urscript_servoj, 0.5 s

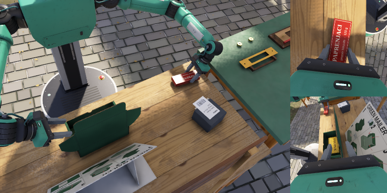R joints 72 26 -32 70 -81 101 -51, 704 -155 1089, -6 78 -62, 100 7 -1, 46. L joints 22 69 -17 84 -82 95 -92, 512 544 812, -3 -47 -88, -100 8 -1, 57. Torso joints 550. Camera 1195 -130 1935, -49 29 -83, 44 90 5
servoj([1.2535, 0.4507, -0.5519, 1.2164, -1.4066, 1.7614, -0.8944]) # right
rq_move(147) # right
servoj([0.3849, 1.2048, -0.2949, 1.4589, -1.4294, 1.6559, -1.6131]) # left
rq_move(123) # left
set_torso([0.550])

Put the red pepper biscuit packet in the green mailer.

servoj([0.4493, 1.1420, -0.3058, 1.6854, -1.4474, 1.6496, -1.3151]) # left
rq_move(137) # left
